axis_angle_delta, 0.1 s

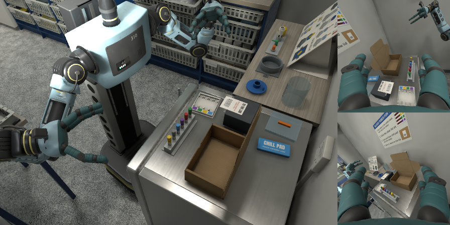R 431 -371 364, 61 79 -12, 69 -59 -42, 112, tips 19 -66 131, 19 66 131, -19 66 131, -19 -66 131. L 375 189 344, 49 -85 -20, -86 -43 -29, 112, tips 19 66 131, 19 -66 131, -19 -66 131, -19 66 131. Base. Camera 807 -517 855, -44 47 -76, 76 64 -5

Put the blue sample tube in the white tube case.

right position: 0.0 0.0 0.0; rotation: -0.30 -0.74 0.61 0.1
left position: 1.0 -5.2 0.3; rotation: 0.02 0.71 -0.71 7.1
